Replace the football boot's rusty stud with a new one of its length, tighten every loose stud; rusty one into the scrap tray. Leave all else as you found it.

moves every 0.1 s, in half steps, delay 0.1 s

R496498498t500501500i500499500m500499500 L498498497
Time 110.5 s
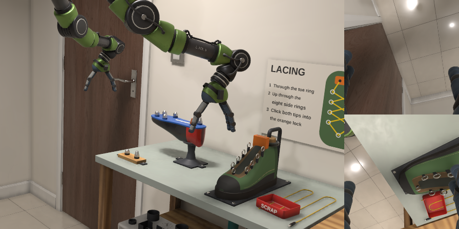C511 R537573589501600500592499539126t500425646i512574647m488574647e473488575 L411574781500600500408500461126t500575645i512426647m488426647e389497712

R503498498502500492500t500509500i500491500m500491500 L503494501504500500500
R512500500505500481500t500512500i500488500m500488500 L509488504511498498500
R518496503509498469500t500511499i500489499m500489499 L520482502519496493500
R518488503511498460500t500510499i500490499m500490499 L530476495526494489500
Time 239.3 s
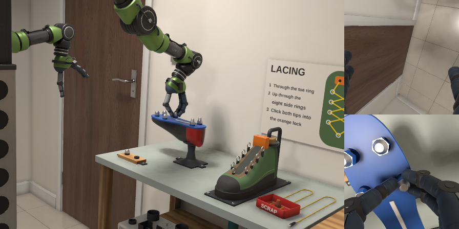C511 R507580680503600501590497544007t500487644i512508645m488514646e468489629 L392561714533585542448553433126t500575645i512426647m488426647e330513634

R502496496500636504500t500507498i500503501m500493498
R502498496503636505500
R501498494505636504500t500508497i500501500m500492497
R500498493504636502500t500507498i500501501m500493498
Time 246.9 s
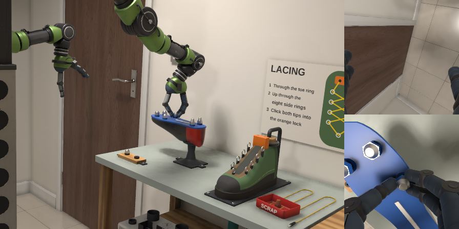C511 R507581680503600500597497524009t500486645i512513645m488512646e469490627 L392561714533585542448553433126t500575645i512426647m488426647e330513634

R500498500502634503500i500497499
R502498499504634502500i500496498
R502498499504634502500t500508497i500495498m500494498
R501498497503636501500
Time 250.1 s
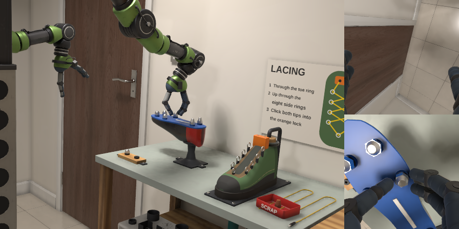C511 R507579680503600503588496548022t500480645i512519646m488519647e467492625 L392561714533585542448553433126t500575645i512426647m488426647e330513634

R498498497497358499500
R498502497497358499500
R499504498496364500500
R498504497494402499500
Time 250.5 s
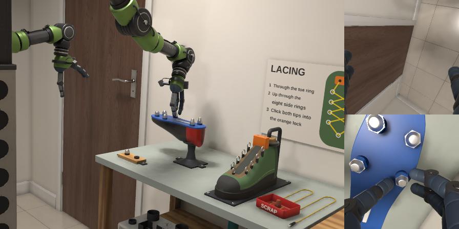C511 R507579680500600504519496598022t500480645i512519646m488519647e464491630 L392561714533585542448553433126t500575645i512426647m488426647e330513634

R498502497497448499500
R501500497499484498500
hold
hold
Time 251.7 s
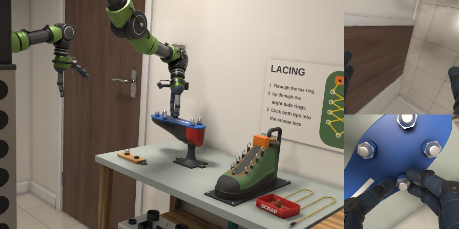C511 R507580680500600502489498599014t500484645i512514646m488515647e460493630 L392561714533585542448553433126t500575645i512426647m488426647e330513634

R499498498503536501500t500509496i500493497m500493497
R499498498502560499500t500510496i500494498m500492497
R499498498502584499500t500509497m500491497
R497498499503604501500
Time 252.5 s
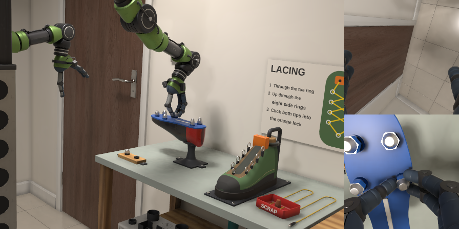C511 R507581680503600502577496564009t500486645i512511645m488513646e468487631 L392561714533585542448553433126t500575645i512426647m488426647e330513634

R500498500500628504500
R499498498502628503500
R499498498503628505500
R499498498502628503500
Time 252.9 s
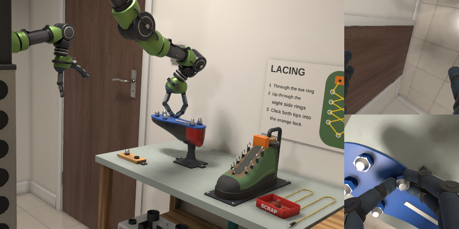C511 R507581680502600500600498491009t500486645i512511645m488513646e467494622 L392561714533585542448553433126t500575645i512426647m488426647e330513634

R499498498502628503500
R499498498503626501500
R499498498503626501500
R501498497502628499500
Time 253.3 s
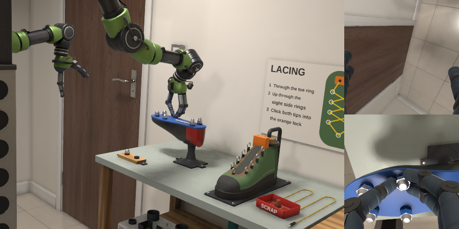C511 R507581681500600499564499423009t500486645i512511645m488513646e459504610 L392561714533585542448553433126t500575645i512426647m488426647e330513634

R499498498502618499500
R499498498503600498500
R499498498503570498500t500508497i500498499m500494498
R496498498502538499500t500506497
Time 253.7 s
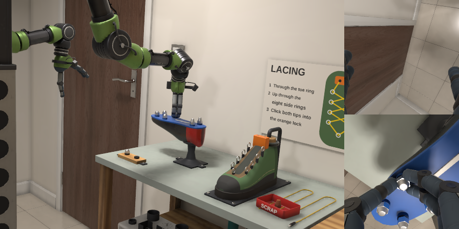C511 R508581681500600500500500400008t500487645i512510645m488513646e449511602 L392561714533585542448553433126t500575645i512426647m488426647e330513634

R496498498t500505498i500499500m500495498
Ri500501500m500494498
Rt500506498i500499500m500493498
hold
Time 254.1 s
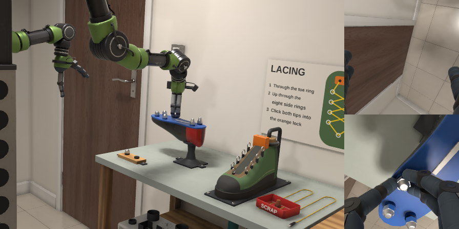C511 R508580681500600501490501401008t500486644i512510645m488514646e447512601 L393561714533585542448553433126t500575645i512426647m488426647e330513634

R497498499500500500500t500507498
Rm500492497
hold
hold
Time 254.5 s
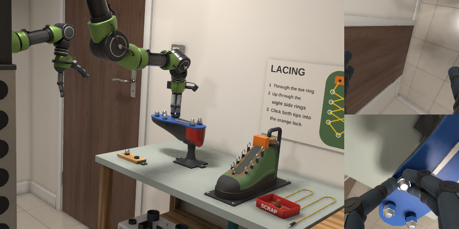C511 R508580681499600501489501401008t500487645i512510646m488514647e447512601 L392561714533585542448553433126t500575645i512426647m488426647e330513634

R496498498499498498500t500505498m500494498
R495498496499494498500t500501500i500499500m500499500
R493496497499486498500t500499500i500501500m500501500
R493492497500474500500t500498500i500503500m500502500
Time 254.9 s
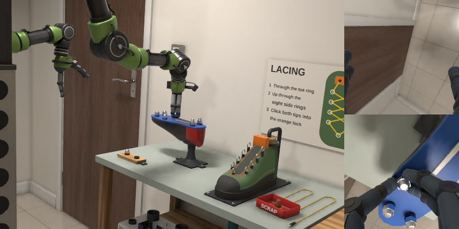C511 R508580681500600500491500400009t500486645i512510646m488514647e447512601 L393561714533585542448553433126t500575645i512426647m488426647e330513634

R493492497500442500500t500497500i500504500m500504500
R495494496499410498500t500496500i500505500m500505500
R496496498501386497500m500503500
R499496498502378499500
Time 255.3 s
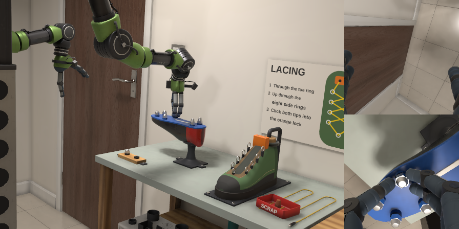C511 R507580680500600500530500405017t500482645i512515646m488519647e450510603 L392561714533585542448553433126t500575645i512426647m488426647e330513634

R500498500500378500500i500503500
R500498500498386501500t500499500
R497498499498420501500i500503500
Rt500499500
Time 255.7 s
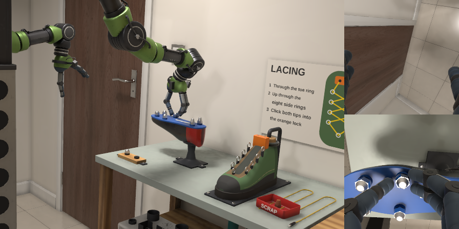C511 R507580681501600500586499449020t500481645i512518646m488519647e460503612 L393561714533585542448553433126t500575645i512426647m488426647e330513635

Rt500499500
R498498497
Ri500500501
hold
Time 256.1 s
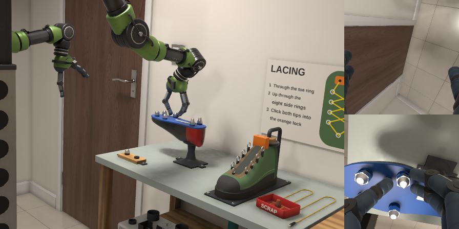C511 R507579680500600500591500458022t500480645i512519646m488519647e463501615 L392561714533585542448553433126t500575645i512426647m488426647e330513634

hold
R502500499
R503500501
hold
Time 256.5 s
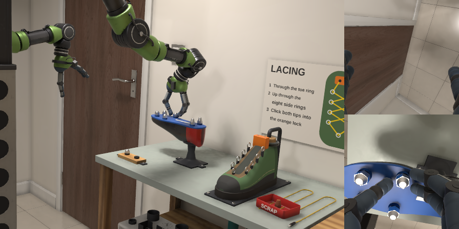C511 R507580680500600500590500457022t500480645i512519647m488519647e463500615 L392561714533585542448553433126t500575645i512426647m488426647e330513634

hold
hold
R497500495502486499500t500504500i500495500m500495500
R494502494502474499500i500494500
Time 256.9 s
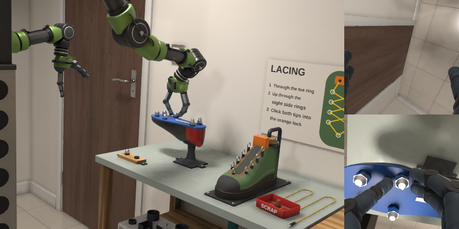C511 R507580681500600500591500458022t500480645i512519647m488519647e463500615 L392561714533585542448553433126t500575645i512426647m488426647e330513634

R494502494500476500500t500504500i500494500m500494500
R495502496t500505500i500494499m500494499
hold
R498500497500498500500t500503499
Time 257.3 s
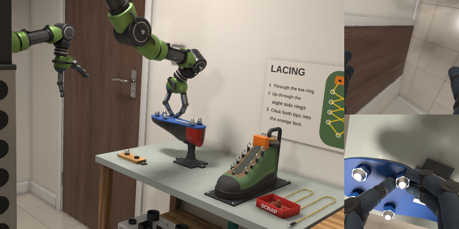C511 R507580680501600500595500469011t500485646i512513647m488512647e464499616 L392561714533585542448553433126t500575645i512426647m488426647e330513634

Rt500511495i500489496m500491497
R498500497500500500500t500519490i500483492m500486493
R498500497500510500500t500521489i500481491m500485493
R498498497500520500500t500522488i500480490m500486493
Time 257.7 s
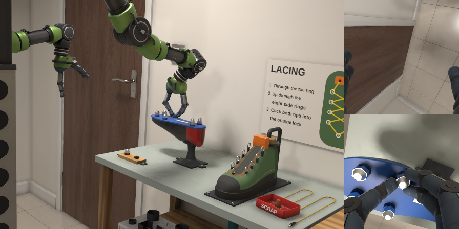C511 R507581680501600500595499469007t500487644i512512646m488509645e464499617 L392561714533585542448553433126t500575645i512426647m488426647e330513634

R498498497500536500500t500523487i500479490m500485492
R498498497501546502500m500484492
R498498497501554502500t500522488
R498498497501556502500
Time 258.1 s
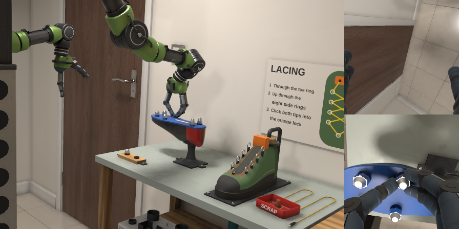C511 R507581680501600500586499449006t500487644i512512646m488510646e462502614 L392561714533585542448553433126t500575645i512426647m488426647e330513634

R498498497501556502500
R497498495501558502500
R497498495501558502500i500481491m500480491
R494498494501556502500
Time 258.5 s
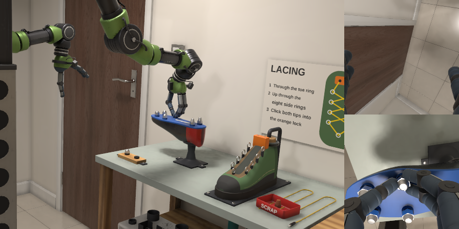C511 R507580681501600500565500424006t500487644i512510646m488512646e457506609 L392561714533585542448553433126t500575645i512426647m488426647e330513634

R494498494501538502500
Ri500484491m500478489
R493500493499508503500
Ri500486493
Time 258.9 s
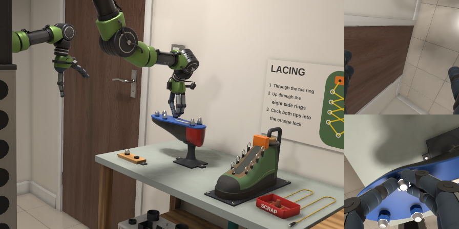C511 R508580681502600501548500413006t500487644i512508645m488513647e454508606 L393561714533585542448553433126t500575645i512426647m488426647e330513634

hold
Rt500518492i500490495m500482492
R493498493t500506498i500496499m500494498
R494496494499500503500t500499500i500501500m500501500
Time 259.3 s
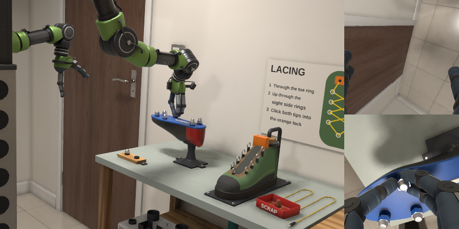C511 R508580681502600501548500412007t500486644i512508645m488513647e454508606 L393561714533585542448553433126t500575645i512426647m488426647e330513634

R496494493499496503500t500498500i500502500m500502500
R494492494499490503500t500497500i500504500m500503500
R494492494499478503500t500497500i500505500m500504500
R495492496501466502500
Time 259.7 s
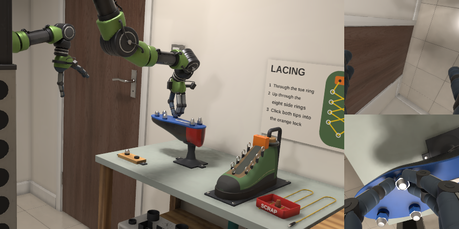C511 R508580681501600500552500414013t500483645i512510646m488515647e454508606 L393561714533585542448553433126t500575645i512426647m488426647e330513634

R496494498500458500500i500503500
R497498499500456500500t500501499i500502499
R498500501500456500500
R499500498500458500500i500500499
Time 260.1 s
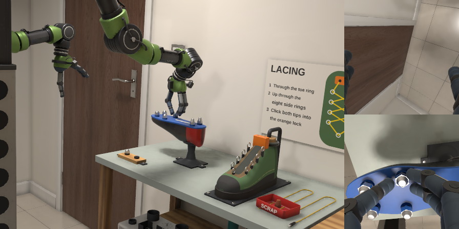C511 R507579680500600501571500430017t500482644i512515646m488518647e457505609 L392561714533585542448553433126t500575645i512426647m488426647e330513634

R499498498500470500500t500501500i500499500
Rt500500501i500503501m500501500
Rt500498501
Rt500497501i500504501
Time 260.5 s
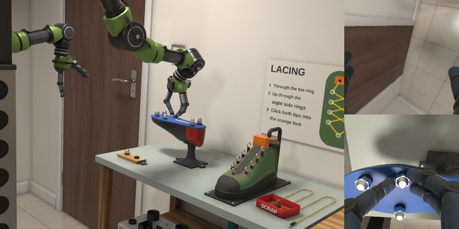C511 R507579680500600501582500443017t500483644i512516646m488519647e460503612 L392561714533585542448553433126t500575645i512426647m488426647e330513634

hold
hold
hold
R499496498500484500500t500498500i500502500m500502499
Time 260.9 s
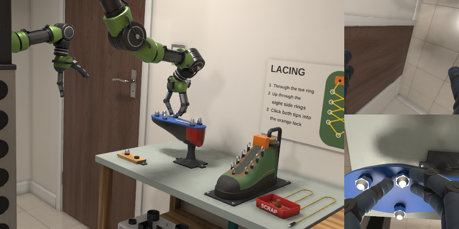C511 R507579680500600501582500443021t500480645i512519646m488519647e460503612 L392561714533585542448553433126t500575645i512426647m488426647e330513634

R499492498499464498500
R499494498499428498500t500498501m500502500
R498496497498396497500
R496498498500374496500
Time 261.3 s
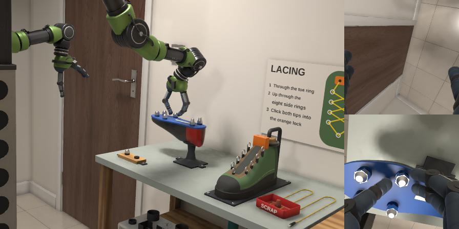C511 R507579680501600500595499468025t500478645i512520646m488521646e463501615 L392561714533585542448553433126t500575645i512426647m488426647e330513634

R496496498500368496500
R496496498501366497500
R496496498499366498500
R498496497499366498500
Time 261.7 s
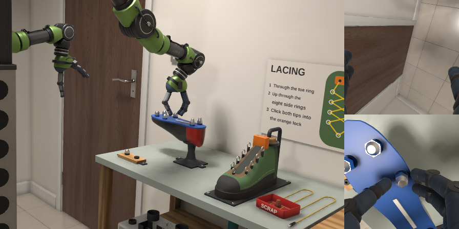C511 R507579680503600503588496547026t500478646i512521646m488521647e467492625 L392561714533585542448553433126t500575645i512426647m488426647e330513634

R498496497499366498500
R498498497497366499500
R498498497496366500500
R501498497494366499500
